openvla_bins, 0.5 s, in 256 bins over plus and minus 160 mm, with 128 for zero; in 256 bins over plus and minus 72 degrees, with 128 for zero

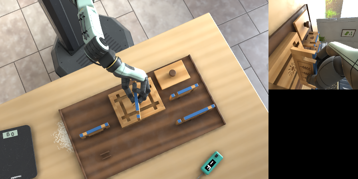R 12 34 1237, 12 90 42, 99 -15 4, 7, tips 20 39 149, 31 67 150, 8 65 150, -13 52 68. Base. Camera 1315, 0 -26 -96

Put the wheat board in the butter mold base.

129 129 134 125 121 127 0 128 128 128 128 128 128 128 127 127 128 128 127 128 128 128
